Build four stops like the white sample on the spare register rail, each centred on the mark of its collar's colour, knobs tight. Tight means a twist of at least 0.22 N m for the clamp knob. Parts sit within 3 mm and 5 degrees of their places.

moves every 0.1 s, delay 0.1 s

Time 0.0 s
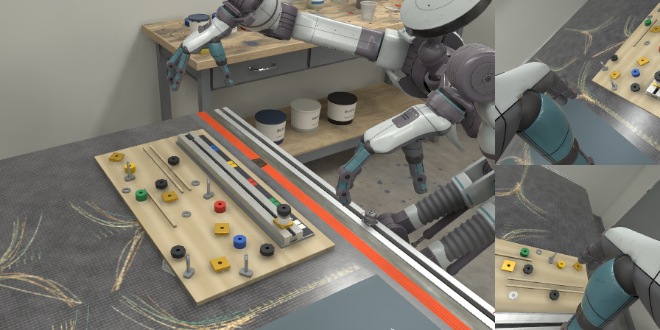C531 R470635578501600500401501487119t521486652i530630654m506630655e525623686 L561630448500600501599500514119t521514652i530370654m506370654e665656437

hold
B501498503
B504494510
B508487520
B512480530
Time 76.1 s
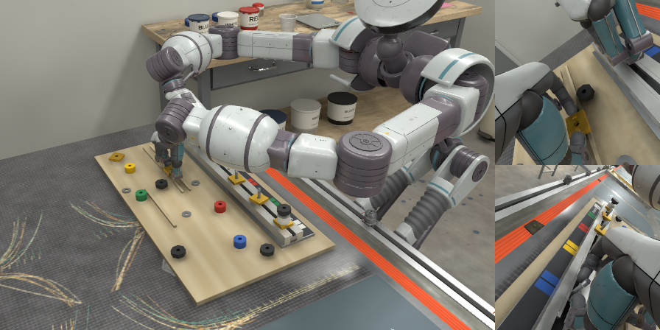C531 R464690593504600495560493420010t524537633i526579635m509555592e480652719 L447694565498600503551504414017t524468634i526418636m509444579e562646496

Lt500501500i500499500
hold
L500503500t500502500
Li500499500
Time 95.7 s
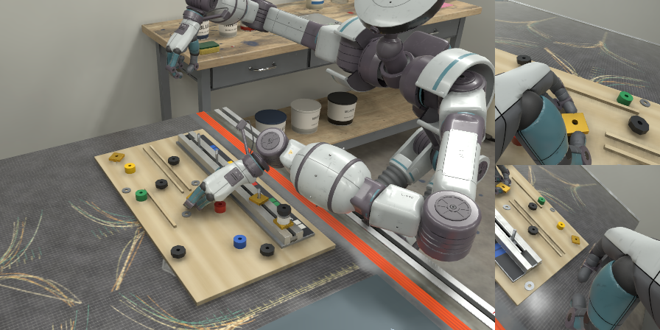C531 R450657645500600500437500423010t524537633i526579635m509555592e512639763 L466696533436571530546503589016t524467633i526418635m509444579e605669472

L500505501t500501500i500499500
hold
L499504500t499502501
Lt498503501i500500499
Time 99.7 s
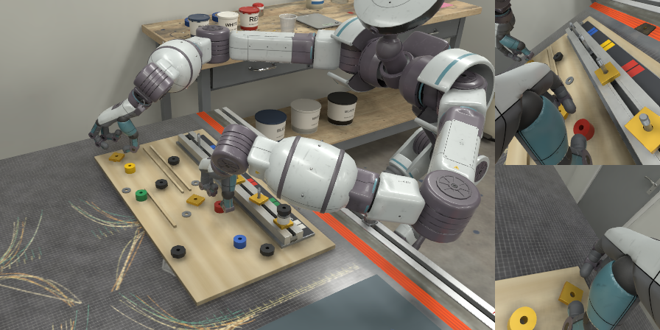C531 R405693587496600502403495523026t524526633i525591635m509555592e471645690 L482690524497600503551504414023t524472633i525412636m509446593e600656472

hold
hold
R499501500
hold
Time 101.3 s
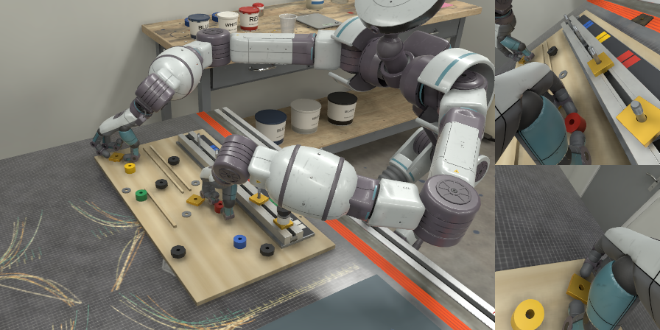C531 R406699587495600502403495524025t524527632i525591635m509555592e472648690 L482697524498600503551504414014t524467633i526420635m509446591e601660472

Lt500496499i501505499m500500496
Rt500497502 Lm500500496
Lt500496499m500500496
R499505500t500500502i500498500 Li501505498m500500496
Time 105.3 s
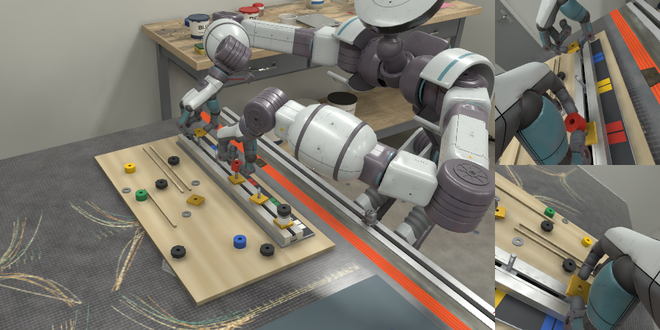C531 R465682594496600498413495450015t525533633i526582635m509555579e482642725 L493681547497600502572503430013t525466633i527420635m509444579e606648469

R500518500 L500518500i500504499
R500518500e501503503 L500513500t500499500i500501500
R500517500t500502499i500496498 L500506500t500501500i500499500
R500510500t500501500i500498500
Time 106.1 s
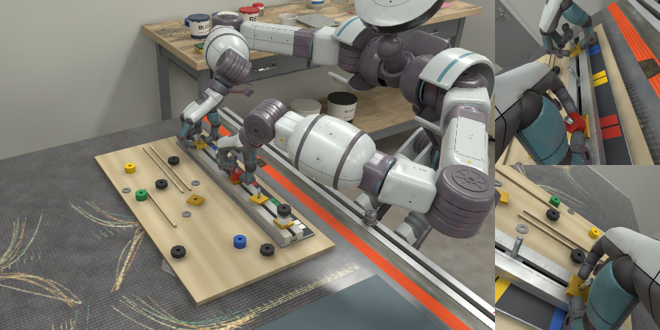C531 R465692595496600499413495450017t525532633i526584636m509555579e482645725 L493687547497600502572503430018t525469633i526418636m509444579e607652469

Rt500496501i500503500 Lt500503500i499495499m500500507
Rt500493502i499506500m500499504 Lt499500500m500500507
Rt500494501i499506499m500499508 Lt500498500m500500507
Rt500495500m500498509 Lt500499500m500501506
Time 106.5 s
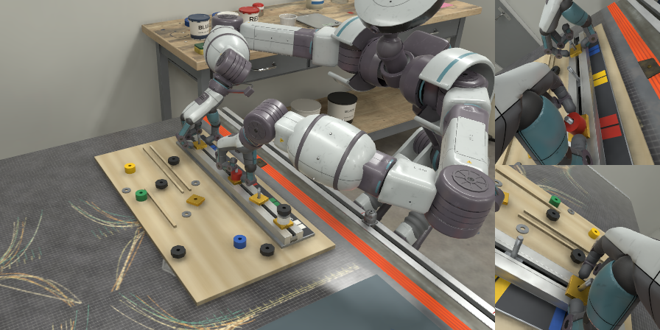C531 R465691595496600499413496450023t525528633i525588636m509555581e482645725 L493687547497600502572503430023t524472633i525413635m509445586e607652469

R500495500t499495500m500500507 L500493500m500501506
R500483500m500501505 L500481500
R500473500t500499500m500501504 L500474497500499500500e500486499
R501471499500499500500t500503500 L501477492500496500500
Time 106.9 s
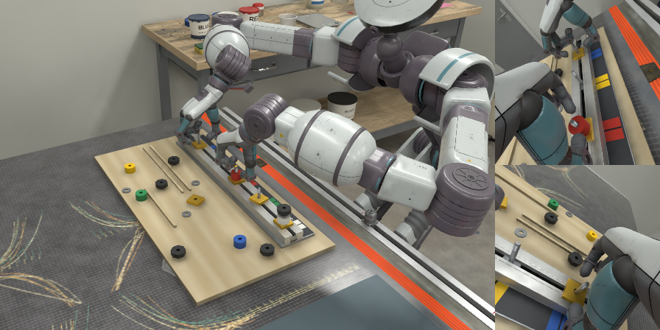C531 R465686595495600499413495450030t524522633i525591635m509554591e482643725 L492681547497600502572503431022t524471633i525413635m509446593e606649469

R501475492500498500500 L502484480500490500500
R500481479500496500500e492489482 L502491466500483500500
R501489465500494499500 L503496455500477500500
R501492453500491500500 L503500449500474500500
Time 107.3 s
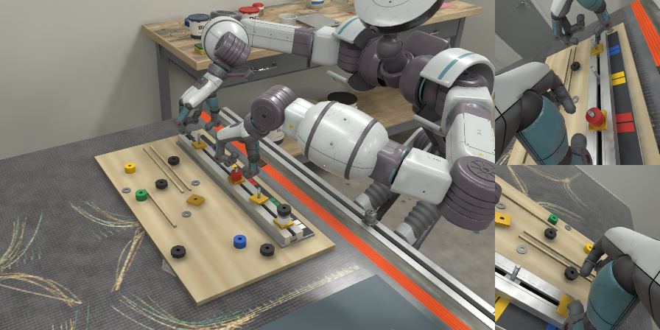C531 R465678589496600498416495447026t524526633i525591635m509554593e481640721 L493676537497600502583503444022t524471633i525413635m509446593e611646467

R501497448500490500500 L504502447500473500500e531494493
R501500446500489500500 L504504447500473500500e529494494
R501503446499490500500e488500455 L504506448499473500500e527496495
R501506446499490500500e490502456 L503509449499473500500e521500497
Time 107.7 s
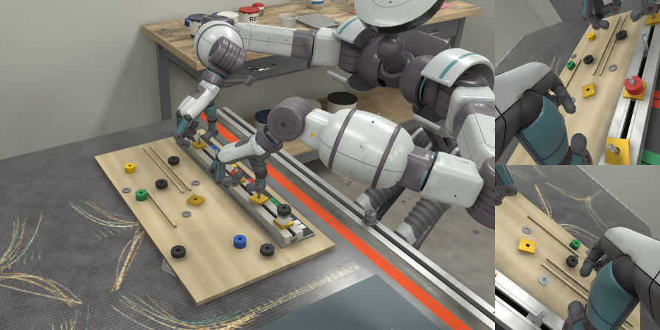C531 R466677567497600498424497435026t524526633i525591635m509554593e474639703 L495677515497600501598503481022t524471633i525413635m509446593e624643464

R501509447499490500500e493504456 L503514450499473501500e519502497
R501514447499490500500e494508457 L503520452499475501500e516504498
R501520450499490501500e496511460 L503524460499479500500
R500526455499491501500e498515464 L502526474499486500500
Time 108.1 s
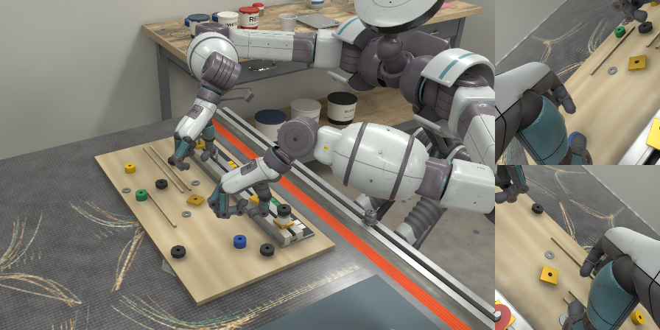C531 R466681545498600498435497424026t524526633i525591635m509554593e471640683 L496684494496600500598504518022t524471633i525413635m509446593e632644463

R500530467498493500500e499517476 L500521487499493500500
R500530481498496500500e500516487 L500511496
R500522492
R500509498 L500499501499500500500
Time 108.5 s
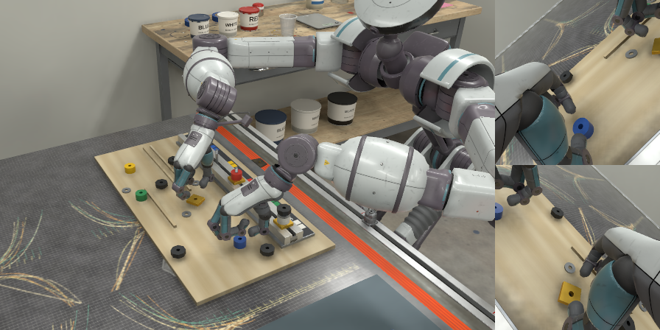C531 R467693532498600497442496419026t524526633i525591635m509554593e470647671 L496690489496600499596504527022t524471633i525413635m509446593e634646463

R500503501
hold
L500500500
hold
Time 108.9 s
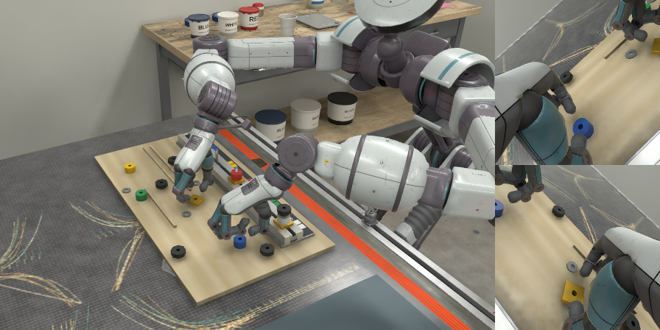C531 R467694532497600496441495419026t524526633i525591635m509554593e470648671 L496690489497600499596503527022t524471633i525413635m509446593e634646463

hold
R500499501
hold
R499500500
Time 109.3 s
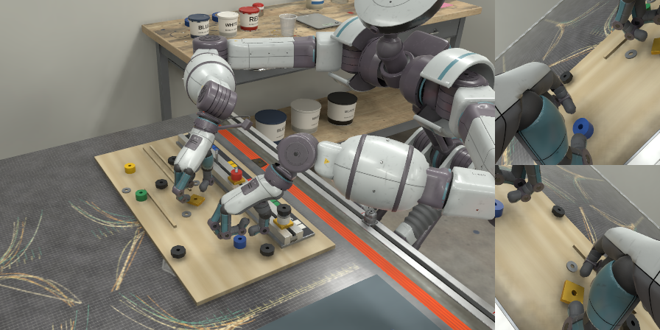C531 R467694533497600496441495419026t524526633i525591635m509554593e470648671 L496690489497600499596504527022t524471633i525413635m509446593e634646463

hold
hold
R500506500 L500507501
R500512500t500502500i500499500 L500514501t500498500i500501501
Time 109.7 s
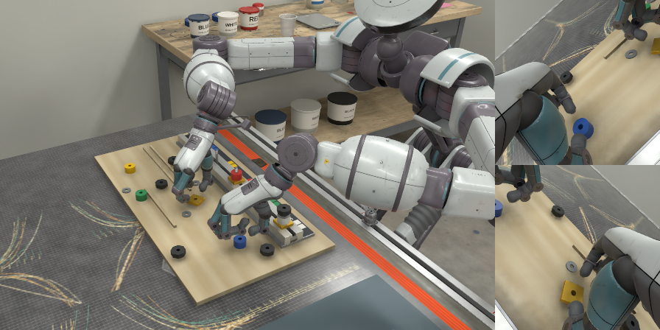C531 R466695532497600496441495419026t524526633i525591635m509554593e470648672 L496691489497600499596504527022t524471633i525413635m509446593e634647463

R499514500t500505500i500496501 L500517500t500495500i501505501
R499511500 L500513500
R500506500t500504500i500495500 L500507500i501506500
Ri500495500 L500502500i500506500
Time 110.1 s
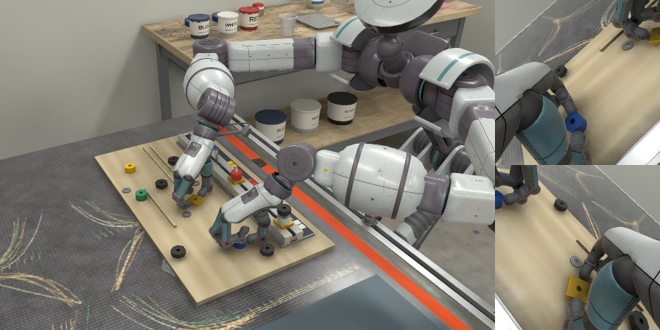C531 R466699532497600496441495419020t524530633i525587636m509554593e470650672 L496697489497600499596503527015t524467634i526417636m509446593e634649463

R500502500i501495500 Lt500499500i500506500
Rt500502500i501495500 Lt500502499i500501499
Rt500499500i500499499 Lt500499499i500502498m500500498
Rt500501499i500498498m500500498 Lt501496498i501503497m500501496
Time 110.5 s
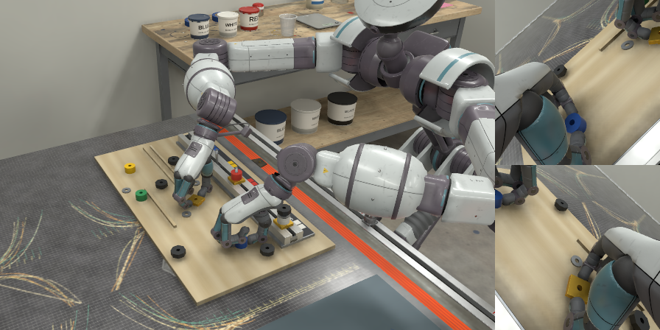C531 R466699533497600496441495419017t524531633i526582636m509554593e470651672 L496697489497600499596504527014t524467633i526421636m509446593e634649463

Rt501503499i501496498m500499496 Lt500496499
Lt500496499i501505499m500500496
Rt501504499i501495499m500500496 Lm500500496
R500501500m500500496 Lt500496499m500500496
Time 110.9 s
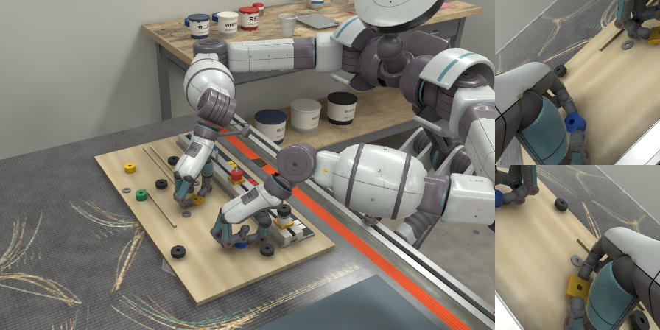C531 R466699533497600496441495419015t524532633i526582635m509554589e470651672 L496697489497600499596504527011t524465633i526422635m509446588e634649463

Rm500500496 Lm500500496
Rm500500496
R500495500 Lm500500496
R500484501500501500500m500500496
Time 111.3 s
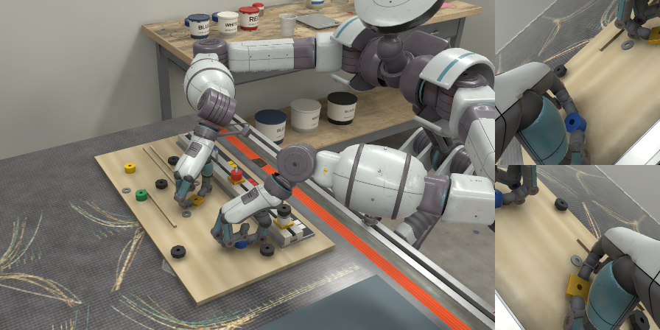C531 R466699533497600496441495419015t525533633i526583635m509554583e470651672 L496697489497600499596504527011t524465633i526422635m509446583e634649463

R502471508500503500500e499483505
R506462518500507500500e499477512 Lm500499498
R510463529500511500500m500501498e500479519
R513469537501514500500e501483523
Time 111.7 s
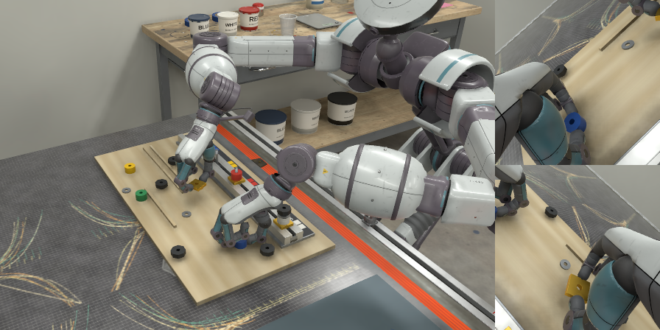C531 R468687538497600496436495423015t525533633i526583635m509554580e470645674 L496697489497600499596503527011t524465633i526422635m509446580e634650463

R514478543501516500500e502486526
R515485546501517500500e503488526
R515491546501517500500e503492527
R514494545501517500500e504492523
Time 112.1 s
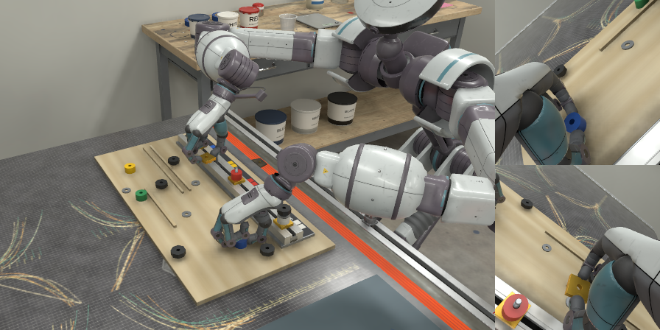C531 R473679556496600497420495440015t525533633i526583635m509555579e471639685 L496697489497600499596504527011t524465633i526422635m509445579e634649463

R513500540501515499500e504495519
R510504531502512499500
R506506520502507500500
R502503508501503500500
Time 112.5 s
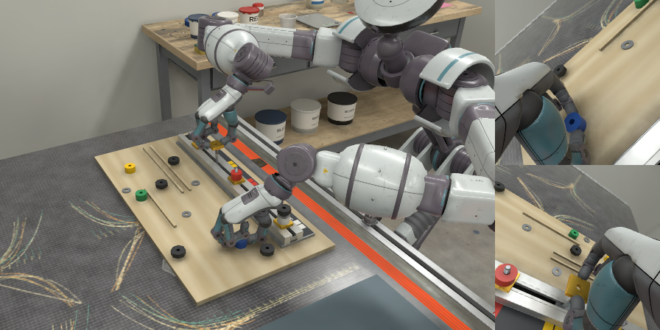C531 R478679571496600498410495457015t525533633i526583635m509555579e473638695 L496697489497600499596504527011t524465633i526422635m509445579e634649463

hold
hold
R501500500501500500500
hold
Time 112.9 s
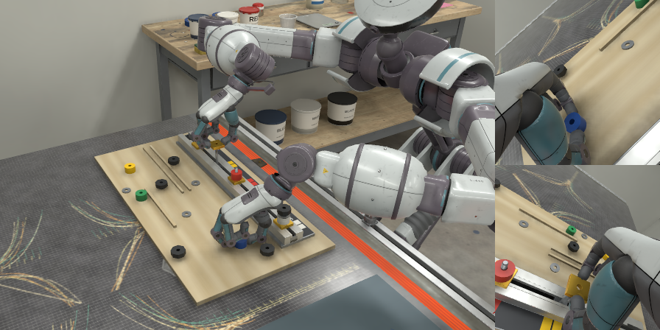C531 R478679572496600498409495458015t525533633i526583635m509555579e473638696 L496697489497600499596503527011t524465633i526422635m509445579e634649463

hold
hold
R500503500500499500500
R500507501500498500500
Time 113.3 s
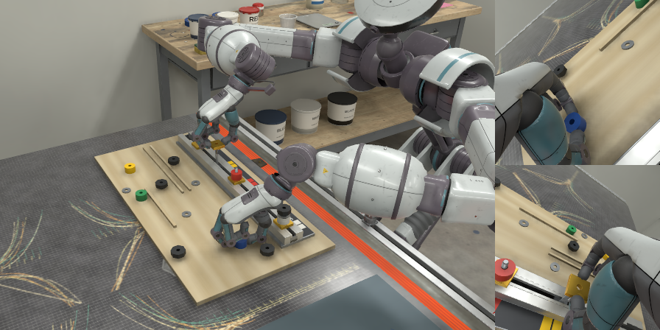C531 R479679572495600499409495458015t525533633i526583635m509555579e473638695 L496697489497600499596503527011t524465633i526422635m509445579e634649463

R500510501
R500511500
R500514499
R500518500
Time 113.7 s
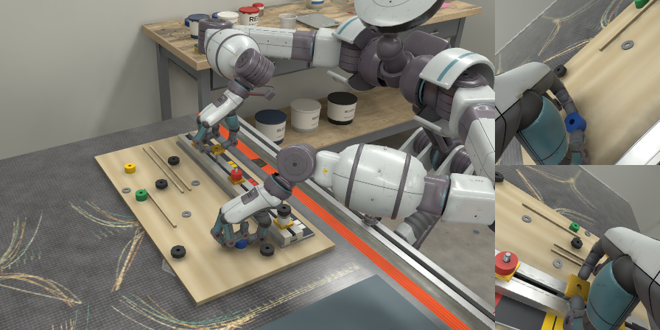C531 R479685572496600499410495456015t525533633i526583635m509555579e473641696 L496697489497600499596503527011t524465633i526422635m509445579e634649463

R499519500e500508502
R499517500t499502499i500495498m500501500e500506502
R500510500t500501500i500498500m500501500
R500505500t500499500i500501500m500499500
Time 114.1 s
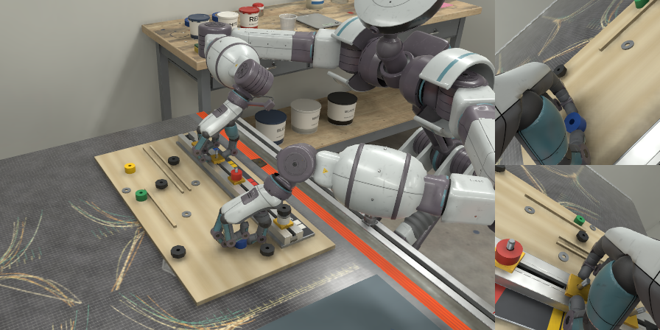C531 R478691572496600499410495456015t525533633i526583635m509556579e473644696 L496697489497600499596503527011t524465633i526422635m509445579e634649463

Rm500499500
Rt500499500
Rt500498500i500501500
Rt500496501i500503500
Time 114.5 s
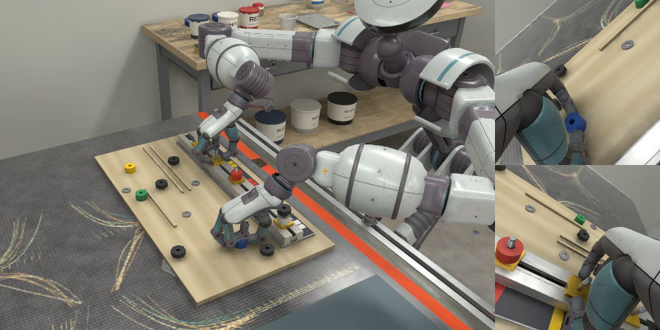C531 R478692572496600499410495456017t525532633i526584636m509555579e473644697 L496697489497600499596504527011t524465633i526422635m509445579e634649463

Rt500494502i499506500m500500504
Rt499494501m500500507
Ri499502499m500499510
R500494500t500497500m500500508 L499493502
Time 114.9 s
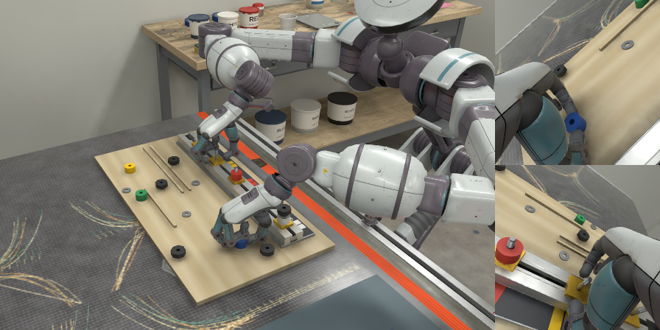C531 R478691572496600499410495456026t524526633i525590635m509554586e473644697 L496697489497600499596504527011t524465633i526422635m509445579e634649463

R500482500t500498500i500499500m500500506 L498481505
R500470500t500501500 L495472516
R500462502t500503500m500500502e500480502 L492470530
R497458509500498500500e503478510 L488473542e472486504
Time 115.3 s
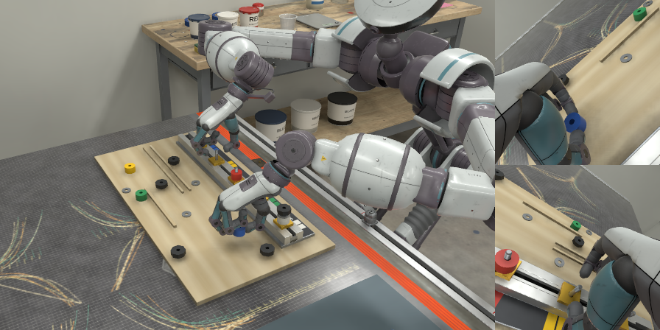C531 R478683572496600498410495456026t524525633i525589635m509554592e473642696 L495689494496600499596504527011t524465633i526422635m509445579e632647463

R492457520500496500500e507480524 L486478549e467485506
R487460532500495499500e511486538 L484482552e463487508
R485468540500494499500e515493547 L484487554e461491509
R482474545500493499500e519497553 L484489554
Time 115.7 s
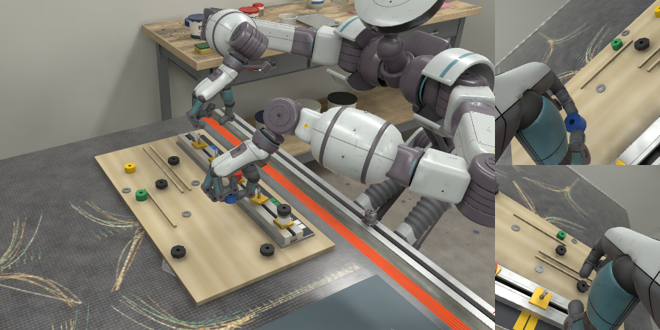C531 R475666582496600498413496451024t524527633i525589635m509554593e475634705 L489680514496600499596504527011t524465633i526422635m509445579e619642465

R481480547501492499500e522500556 L484491553
R481484549501491498500 L484493553
R481487550501491498500 L484494554
R480491551501492499500 L484495554e455493521
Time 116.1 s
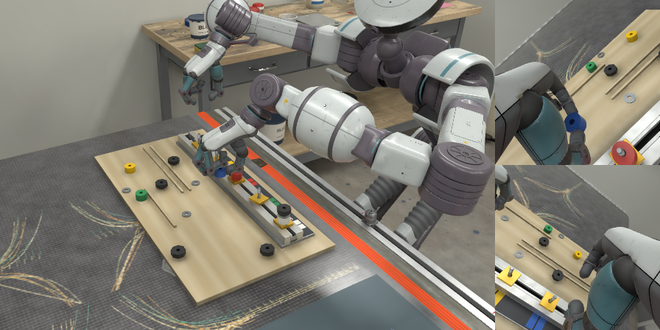C531 R467658601498600499419498441024t524527633i525589635m509554593e484633728 L482676536497600499596504527011t524465633i526422635m509445579e602639470

R480493551501492499500 L484496554e456491523
R481495551500491499500 L484497554500500499500e455492526
R481496551500491499500 L484498554e456493528
R480499550501492499500 L484499554e457494530
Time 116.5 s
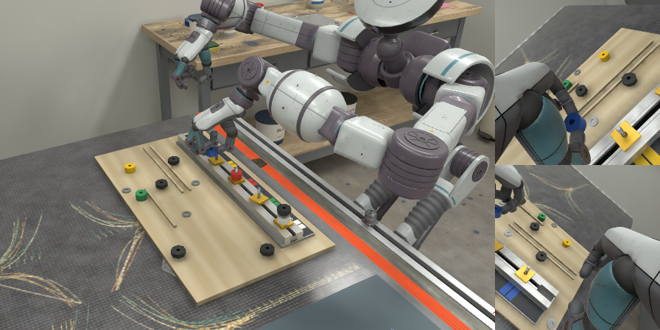C531 R458655625499600499429499430024t524527633i525589635m509554593e500637752 L475675562498600499596503527011t524465633i526422635m509445579e578635483

R480501549501492499500 L484499554e459496531
R484504542501493499500 L485502553e459497535
R488505532501495499500 L484502551e462496536
R493505519 L487504544e469499531
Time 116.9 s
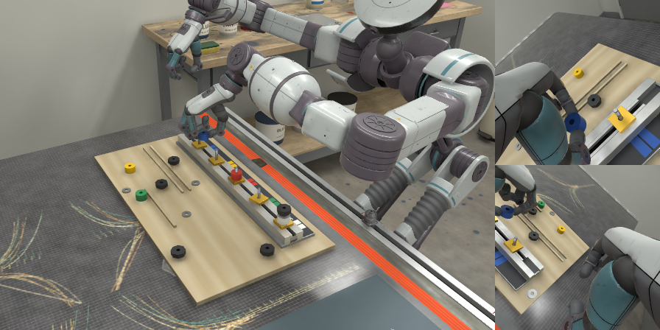C531 R451656642500600500436500424024t524527633i525589635m509554593e509639761 L469675582498600499596502527011t524465633i526422635m509445579e565634493

R497504508500499500500 L490506534e477501524
L494505520
L498502508
hold
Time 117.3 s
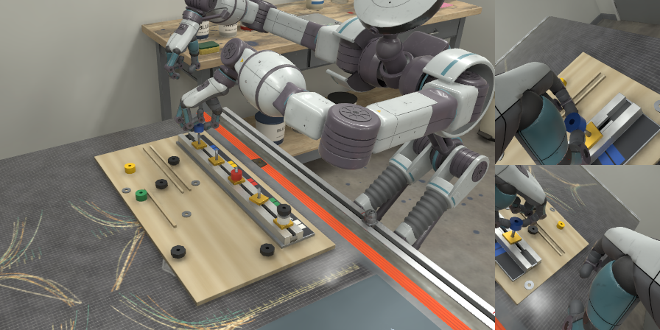C531 R450657645501600500437500422024t524527633i525589635m509554593e512640763 L465677594498600498596502527011t524465633i526422635m509445579e555634504

hold
hold
L500504500500500501500
L501509499
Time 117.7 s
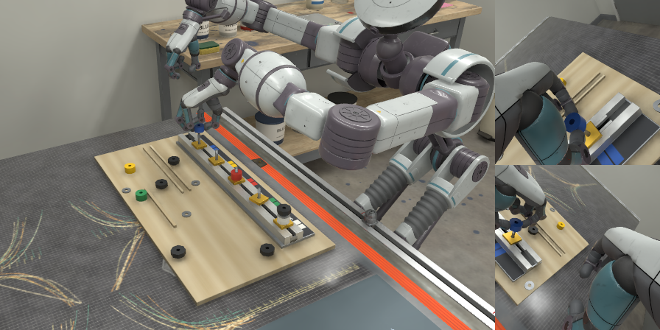C531 R450657645501600500437500423024t524527633i525589635m509554593e512640763 L465677594497600499596503527011t524465633i526422635m509445579e555634504

L501513499
L500515499
L500519500
L500520500t501497499i500504499m500499500
